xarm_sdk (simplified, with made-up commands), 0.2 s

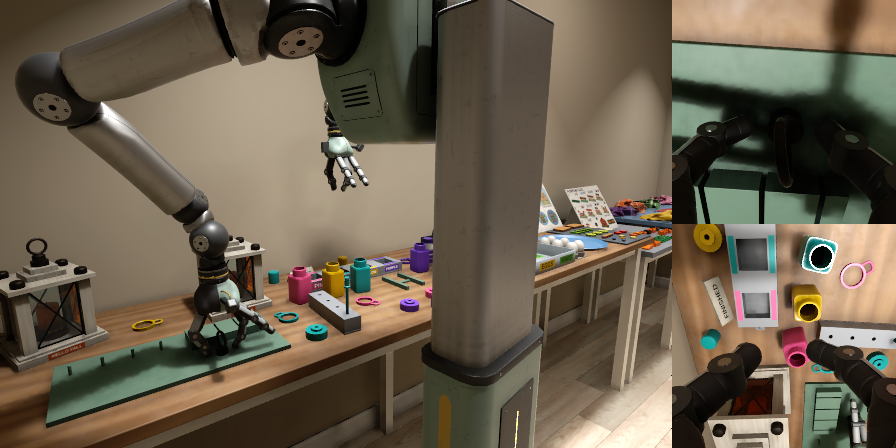R 478 -202 330, -1 0 -100, -100 7 1, 29, tips 0 -24 145, 23 102 129, 0 23 146, -23 101 131. L 330 268 29, -1 -3 -100, 15 99 -3, 40, tips 0 30 145, 23 -103 129, 0 -28 147, -23 -103 129. Base. Camera -397 569 426, 74 -64 -18, -66 -75 -2
right.set_servo_cartesian([477.9, -202.2, 329.8, 179.6, 0.0, -93.8])
right.set_gripper_position(198)
right.move_thumb(0.0, -24.5, 144.9)
right.move_index(23.0, 102.5, 129.3)
right.move_middle(0.0, 22.6, 146.4)
right.move_ring(-23.0, 100.7, 130.9)
left.set_servo_cartesian([330.3, 268.4, 29.0, -178.0, -0.4, 171.2])
left.set_gripper_position(270)
left.move_thumb(0.0, 30.1, 144.8)
left.move_index(23.0, -103.0, 128.6)
left.move_middle(0.0, -27.6, 146.7)
left.move_ring(-23.0, -102.5, 129.0)
base.move(0.0, 0.0, 0.0)

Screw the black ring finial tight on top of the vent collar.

right.set_servo_cartesian([478.0, -202.0, 329.7, 179.6, 0.0, -93.8])
right.set_gripper_position(201)
right.move_thumb(0.0, -25.0, 144.8)
right.move_index(23.0, 101.7, 129.7)
right.move_middle(0.0, 22.4, 146.4)
right.move_ring(-23.0, 103.5, 128.3)
left.set_servo_cartesian([330.8, 268.9, 29.4, -178.0, 0.0, 171.2])
left.set_gripper_position(267)
left.move_thumb(0.0, 30.0, 145.0)
left.move_index(23.0, -102.6, 128.2)
left.move_middle(0.0, -26.8, 146.7)
left.move_ring(-23.0, -103.3, 129.2)
base.move(-0.1, -0.1, 0.0)
